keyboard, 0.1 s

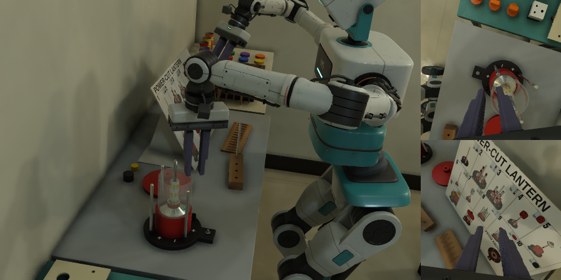R 47 578 1569, -43 85 -31, -58 0 81, 30. L 6 609 966, -1 100 1, -96 -1 -27, 22. Base. Camera 819, 3 48 88, 100 -7 0

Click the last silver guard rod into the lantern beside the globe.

L> d8 w22 e2
